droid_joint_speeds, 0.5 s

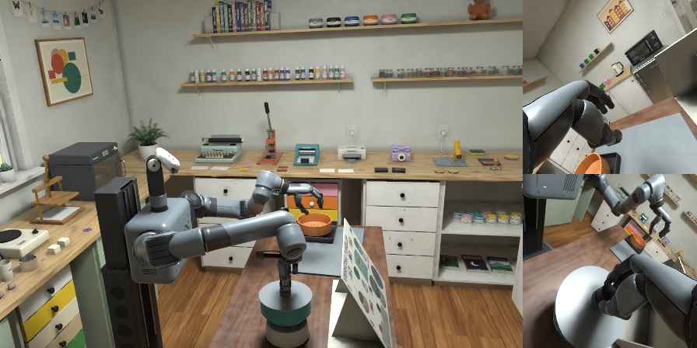R joints 110 81 -98 81 150 -88 -77, 551 -289 193, 0 0 -100, -14 99 0, 28, tips 16 23 123, 25 67 125, 6 67 124, -13 40 60. L joints 51 48 -28 122 19 -99 59, 618 184 245, 44 10 -89, -87 -20 -45, 44, tips 16 -17 123, 26 -77 125, 6 -77 125, -15 -77 121. Torso joints 544. Base. Camera 688 -1488 943, -15 94 -31, 99 15 -5

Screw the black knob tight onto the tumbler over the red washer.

[0.40, 0.61, -0.36, 1.04, -1.06, 1.03, 2.29, 0.87, 0.002, 0.005, 0.000, 0.000, -0.002, 0.000, 0.000, -0.002, -0.001, 0.000, 0.002, -0.003, 0.01, 0.00, 0.00, 0.00, 0.00, 0.00, 0.00, 0.54, 0.000, 0.000, 0.000, 0.000, 0.000, 0.000, 0.000, 0.000, 0.000, 0.000, 0.000, 0.000, -0.001, 0.000, 0.000, 0.000]
